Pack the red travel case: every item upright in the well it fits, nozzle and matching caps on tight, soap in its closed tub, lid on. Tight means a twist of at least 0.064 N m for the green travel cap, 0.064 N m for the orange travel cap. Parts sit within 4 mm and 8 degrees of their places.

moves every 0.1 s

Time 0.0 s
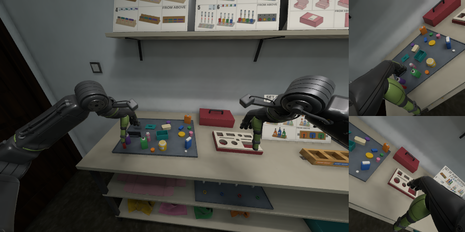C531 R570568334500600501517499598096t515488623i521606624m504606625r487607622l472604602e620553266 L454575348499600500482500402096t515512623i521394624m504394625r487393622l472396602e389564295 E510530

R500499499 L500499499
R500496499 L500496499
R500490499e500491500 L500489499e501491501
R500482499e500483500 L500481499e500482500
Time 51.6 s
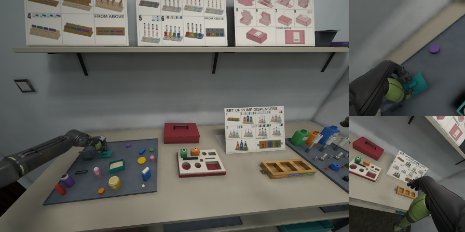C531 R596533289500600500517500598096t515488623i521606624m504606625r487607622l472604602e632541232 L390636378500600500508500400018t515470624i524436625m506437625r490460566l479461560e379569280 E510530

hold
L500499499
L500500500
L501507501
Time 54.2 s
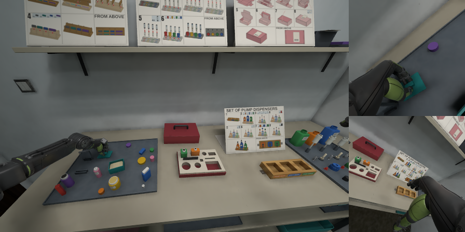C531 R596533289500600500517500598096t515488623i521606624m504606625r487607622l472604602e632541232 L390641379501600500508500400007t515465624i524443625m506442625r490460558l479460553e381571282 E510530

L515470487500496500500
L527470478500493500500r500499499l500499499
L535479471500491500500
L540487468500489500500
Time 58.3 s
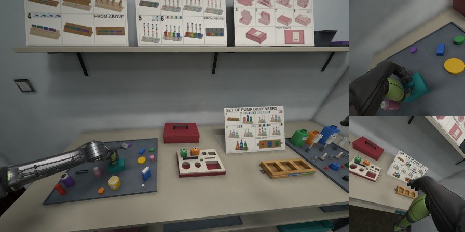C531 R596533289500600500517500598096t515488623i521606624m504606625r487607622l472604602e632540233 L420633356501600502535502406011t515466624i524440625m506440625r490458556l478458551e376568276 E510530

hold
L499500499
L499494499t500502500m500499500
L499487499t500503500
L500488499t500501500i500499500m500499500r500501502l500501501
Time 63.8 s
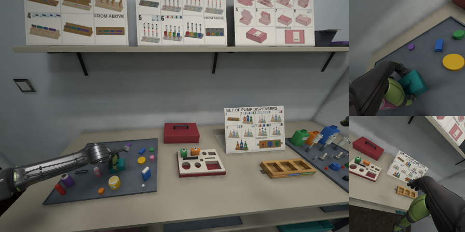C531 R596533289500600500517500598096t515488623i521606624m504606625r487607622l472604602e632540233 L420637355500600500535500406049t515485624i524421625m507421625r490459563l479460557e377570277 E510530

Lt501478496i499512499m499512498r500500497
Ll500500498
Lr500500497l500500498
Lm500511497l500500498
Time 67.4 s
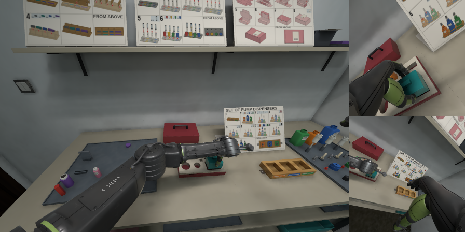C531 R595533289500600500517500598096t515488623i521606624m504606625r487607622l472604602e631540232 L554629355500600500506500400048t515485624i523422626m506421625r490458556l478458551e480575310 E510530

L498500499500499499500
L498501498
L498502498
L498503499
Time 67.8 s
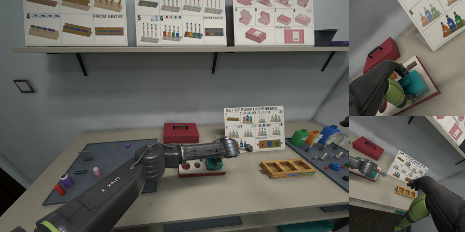C531 R595533289500600500517500598096t515488623i521606624m504606625r487607622l472604602e631540232 L554630355501600499506499400048t515485624i523422626m506421625r490458556l478458551e480575310 E510530

L499503499
L499503499
L499504499501500500500
L499504499
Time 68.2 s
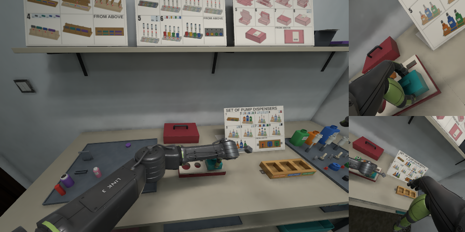C531 R595533289500600500517500598096t515488623i521606624m504606625r487607622l472604602e631540233 L554632355501600500507500400048t514485624i523422626m506421625r490458556l478458551e481576310 E510530

hold
hold
L500496499
L499491499
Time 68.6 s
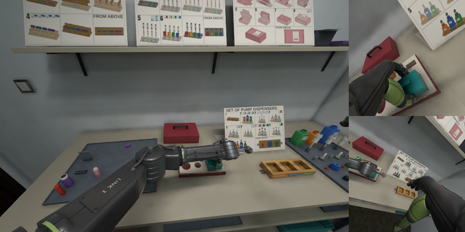C531 R596534289500600500517500598096t515488623i521606624m504606625r487607622l472604602e631540232 L554632355501600500506500400048t515485624i523421626m506421625r490458556l478458551e481576309 E510530

L498488499
L497489498
L498492498
hold
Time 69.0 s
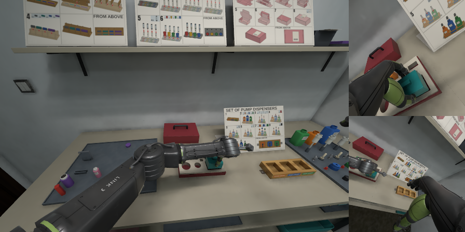C531 R595533289500600500517500598096t515488623i521606624m504606625r487607622l472604602e631540233 L554628355501600500506500400048t515485624i523422626m506421625r490458556l478458551e480575310 E510530

hold
hold
hold
hold
L497498499
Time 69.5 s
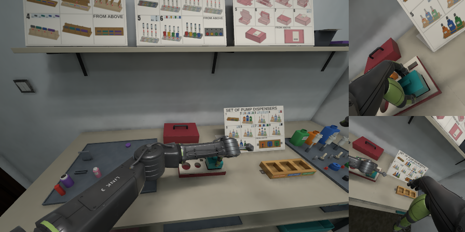C531 R595533289500600500517500598096t515488623i521606624m504606625r487607622l472604602e631540232 L554628355501600500506500400048t515485624i523422626m506421625r490458556l478458551e480575310 E510530

hold
hold
Lt503477496i500511498m499510498r499499499
hold
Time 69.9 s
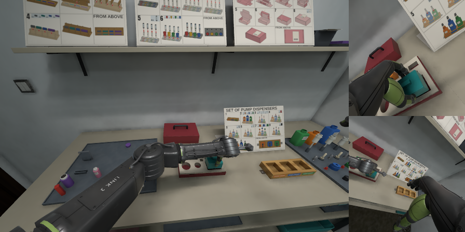C531 R595533289500600500517500598096t515488623i521606624m504606625r487607622l472604602e631540232 L554628355501600500506500400048t515485624i524422626m506421625r490458556l478458551e480575310 E510530

hold
L499499500
L500500500
L500500500
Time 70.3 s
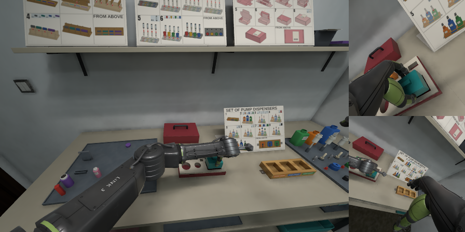C531 R595533289500600500517500598096t515488623i521606624m504606625r487607622l472604602e631540232 L554629355500600500506500400048t516485624i524421625m506421625r489457556l478458550e480575310 E510530

L500501499
L499502499
L499502499
L499502499
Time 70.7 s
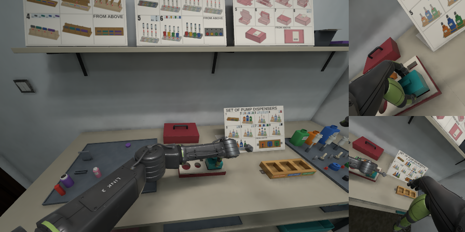C531 R595533289500600500517500598096t515488623i521606624m504606625r487607622l472604602e631540232 L554630356501600500506500400048t516485624i524421625m506421625r489457556l478458550e480576310 E510530

L499502498
L498503499
L498504499t501478496
L498503499
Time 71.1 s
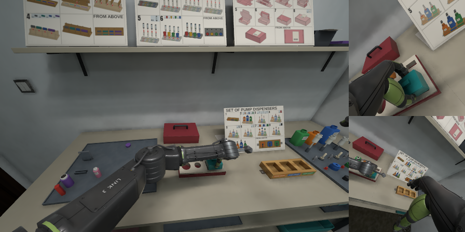C531 R595533289500600500517500598096t515488623i521606624m504606625r487607622l472604602e631540233 L554632356501600500506500400049t515485624i524421625m506421626r489457556l478458550e481577310 E510530

hold
hold
hold
L499495499
L499491499
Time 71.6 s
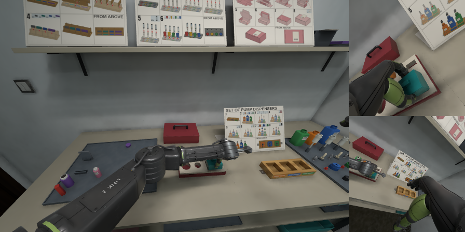C531 R595533289500600500517500598096t515488623i521606624m504606625r487607622l472604602e631540233 L554632355501600500506500400049t515485624i524421625m506421626r489457556l478458550e481577310 E510530

L499489499
L499488499
hold
hold
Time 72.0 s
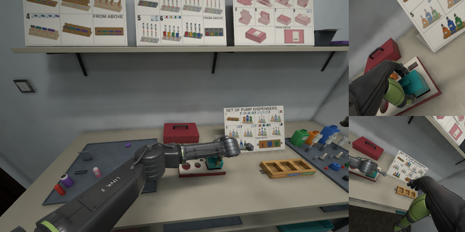C531 R595533289500600500517500598096t515488623i521606624m504606625r487607622l472604602e631540232 L554628355501600500506500400049t515485624i524421625m506421626r489457556l478458550e480575310 E510530

hold
L499499499499500502500
L500500499499500503500
L500500499500500503500
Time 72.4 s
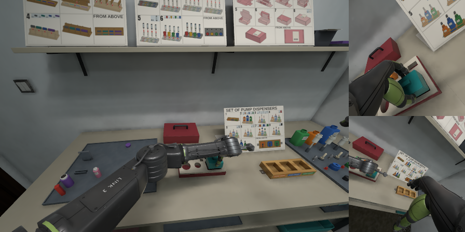C531 R595533289500600500517500598096t515488623i521606624m504606625r487607622l472604602e631540232 L555629355498600499506499400049t515485624i524421625m506421626r489457556l478458550e482575309 E510530

L499501499
L498501500
L498502500
L498503499
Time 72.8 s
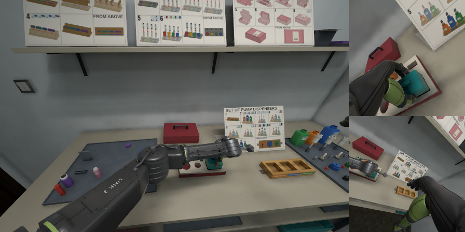C531 R595533289500600500517500598096t515488623i521606624m504606625r487607622l472604602e631540233 L554630356497600499507500400049t515485624i524421625m506421626r489457556l478458550e483575309 E510530

L499503498
L499503499
L499504499
hold
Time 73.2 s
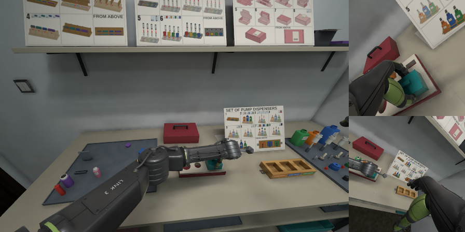C531 R595533289500600500517500598096t515488623i521606624m504606625r487607622l472604602e631540232 L555633355497600499506500400048t515485624i524421625m506421626r489457556l478458550e483576308 E510530

hold
hold
L498505499e503500499
L498512499e503504497
L499511499e504504496
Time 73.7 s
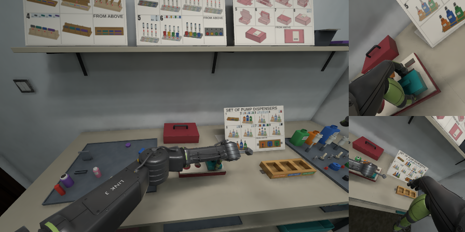C531 R595533289500600500517500598096t515488623i521606624m504606625r487607622l472604602e631540233 L554635356497600499507500400048t515485624i524421625m506421626r489457556l478458550e484577308 E510530

L499506499t501483497i499508499m500508498
L498502499t500494500i500503500m500503500
Lt500501500i500499500m500499500
Lt500503500i500497500m500497500
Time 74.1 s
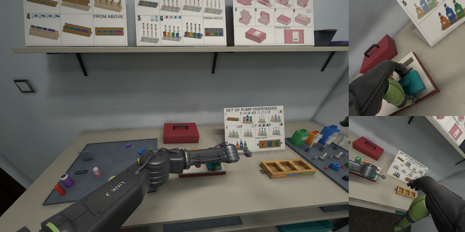C531 R595533289500600500517500598096t515488623i521606624m504606625r487607622l472604602e631540233 L554637356497600500506500400052t515487625i524420625m506420626r489457556l478458550e484578307 E510530

L499500499t500504500i500495500m500495500
Lt500507500i500493500m500493500r500502504l501502504
Lt500505500r500501503l500501503
Lr500502506l501502505
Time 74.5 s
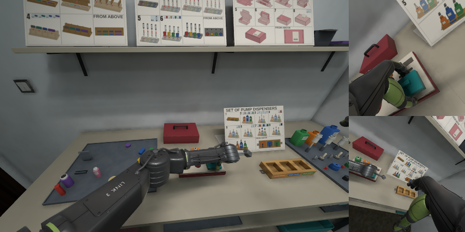C531 R595533289500600500517500598096t515488623i521606624m504606625r487607622l472604602e631540233 L555638356497600499507500400064t515493625i524413625m506414625r490459559l478460553e484578307 E510530

Lm500498500
Li500501500l500500502
Lr500500502l500500502
Lt500499500r500500502
hold
L498498499r500500502l501500502
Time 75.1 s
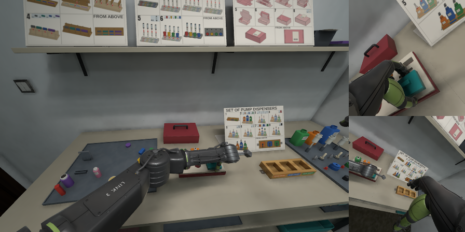C531 R595533289500600500517500598096t515488623i521606624m504606625r487607622l472604602e631540233 L555638356497600500507500400065t515493625i524413625m506413625r490460564l478461558e484578307 E510530

L498492499
L498484499r500500502
L496478500m500501500
L491476500500502500500
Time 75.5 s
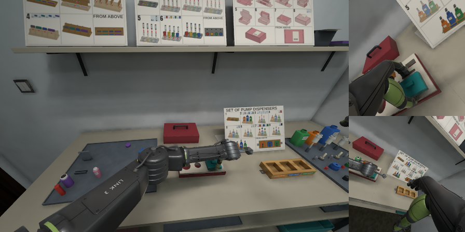C531 R595533289500600500517500598096t515488623i521606624m504606625r487607622l472604602e631540233 L554632356497600500506500400064t515493625i524414625m506412625r490460566l479461559e483576309 E510530

L476477502500506500500
L460480503500509499500t500496500i500504500m500505500
L447484505500511499500t500495500i499503500m500503500r500500499e436495520
L440490506499513499500t500497500i500503500m500503500r501500500e430494515
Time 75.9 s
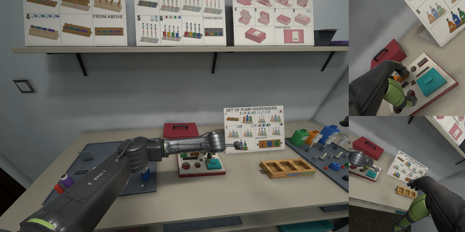C531 R595533289500600500517500598096t515488623i521606624m504606625r487607622l472604602e630540233 L539624357497600501494500400058t515490625i524416625m506416625r490460566l479461559e462573317 E510530

L437495506499514500500t500494499i500504500m500504499r500500499e430495508
L438497505500515500500t500499500i500501500m500501500r500500501
L438497505500515499500t500501500r500500501
L438499505499514499500r500500501
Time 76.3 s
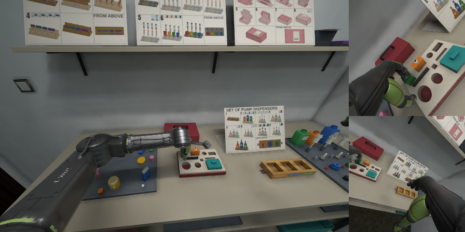C531 R596533289500600500517500598096t515488623i521606624m504606625r487607622l472604602e631540232 L513622360498600501472500404054t515487624i524418625m506418625r490460566l479461559e431572317 E510530

L438500505499514500500r500500499e439494482
L438500505500514500500r500500499e444493478
L438499506500514499500e447492474
L438501506499514499500
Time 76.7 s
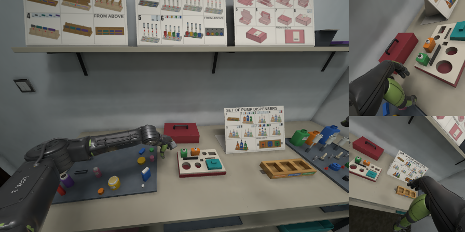C531 R596533289500600500517500598096t515488623i521606624m504606625r487607622l472604602e631541232 L486623363499600501453500412055t515488624i524418625m506418625r490460566l479461559e405569308 E510530

L439503506499514500500
L440507505500513500500
L443515505500512499500
L450522505500511499500
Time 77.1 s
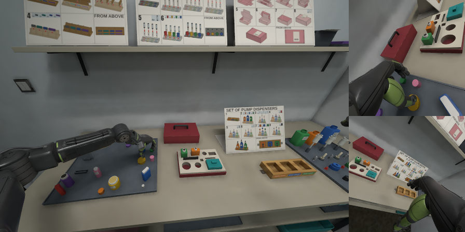C531 R596533289500600500517500598096t515488623i521606624m504606625r487607622l472604602e632540232 L461626366500600500436500423055t515488624i524418625m506418625r490460566l479461559e390568295 E510530

L466527503500508500500
L482527501500505501500
L493517500
hold
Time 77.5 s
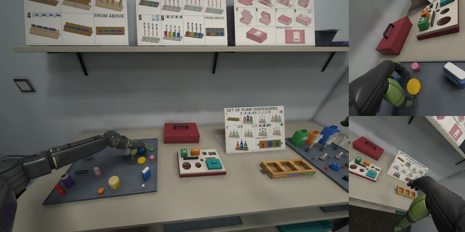C531 R596533289500600500517500598096t515488623i521606624m504606625r487607622l472604602e632540232 L451637367500600500430500429055t515488624i524418625m506418625r490460566l479461559e388571292 E510530

hold
hold
hold
hold
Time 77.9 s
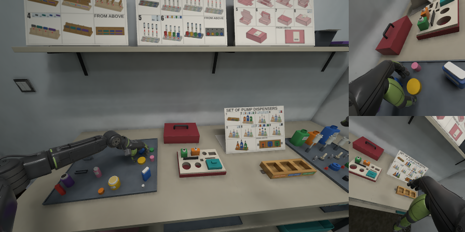C531 R596533289500600500517500598096t515488623i521606624m504606625r487607622l472604602e632540232 L451637367500600500430500429055t515488624i524418625m506418625r490460566l479461559e388571292 E510530

L501499499
hold
L501499499
hold
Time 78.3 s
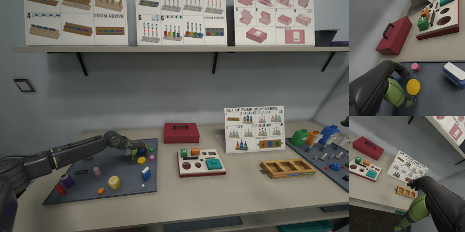C531 R596533289500600500517500598096t515488623i521606624m504606625r487607622l472604602e632540232 L451637367500600500430500429055t515488624i524418625m506418625r490460566l479461559e388571292 E510530

hold
hold
L499508499e502500502
L499516499
L500516500
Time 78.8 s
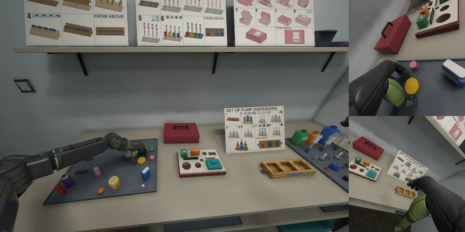C531 R596533289500600500517500598096t515488623i521606624m504606625r487607622l472604602e632541232 L451641367500600500430500429055t515488624i524418625m506418625r490460566l479461559e389572293 E510530

L500512499
L500506499
hold
hold
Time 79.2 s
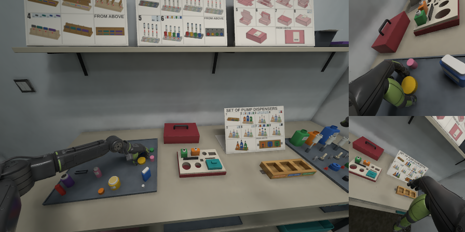C531 R596533289500600500517500598096t515488623i521606624m504606625r487607622l472604602e632541232 L451644367500600500430500429055t515488624i524418625m506418625r490460566l479461559e389574293 E510530

Lt500495500i500505500m500505500
hold
Lt500495500i500505500
Lt500496500i500505500m500505500
Lt500496500i500505500m500505500
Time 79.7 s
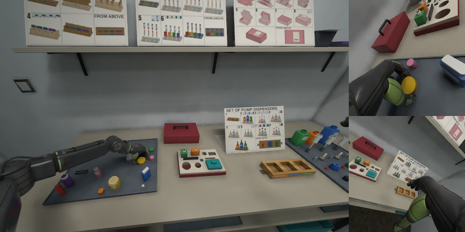C531 R596533289500600500517500598096t515488623i521606624m504606625r487607622l472604602e632541232 L451644367500600500430500429045t515483624i524424625m506422625r490460566l479461559e389574293 E510530

Lt500501500i500499500m500505500
Li500499500m500505500
Lt500497500i500502500m500502500
Lt501488498i500507499m500504498r500500498l500500499
Lt501481497i499509499m500507498r500500497l500500497
